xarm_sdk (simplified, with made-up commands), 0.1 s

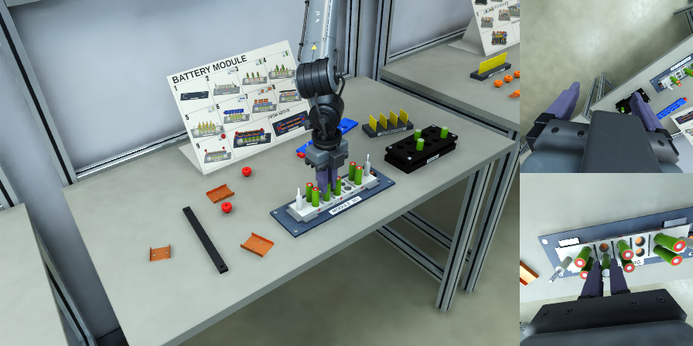R 372 -473 72, -1 1 -100, -78 62 1, 17. L 318 -39 348, 0 0 -100, 0 -100 0, 94. Base. Camera 1215 -317 747, -75 -30 -59, -31 95 -8
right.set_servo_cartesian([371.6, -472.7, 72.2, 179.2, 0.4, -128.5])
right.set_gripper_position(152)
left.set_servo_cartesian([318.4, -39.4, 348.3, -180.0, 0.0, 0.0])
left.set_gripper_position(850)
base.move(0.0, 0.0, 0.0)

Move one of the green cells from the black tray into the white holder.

right.set_servo_cartesian([371.7, -472.8, 68.0, 179.2, 0.4, -128.5])
right.set_gripper_position(0)
left.set_servo_cartesian([318.4, -39.3, 348.3, -180.0, 0.0, 0.0])
